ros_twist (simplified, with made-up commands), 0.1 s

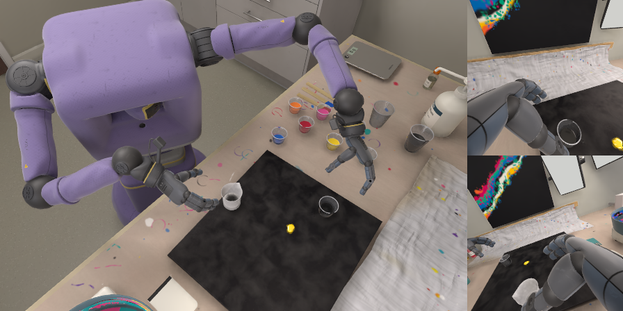R 552 123 172, -6 85 -53, 100 6 -1, 83, tips 17 -11 104, 26 91 107, 7 91 107. L 639 491 157, 30 -49 -82, -84 -54 1, 83, tips 17 11 104, 26 -92 107, 7 -92 107. Camera 968 53 889, -55 20 -81, 33 95 1

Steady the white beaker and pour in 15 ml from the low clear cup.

finished: true
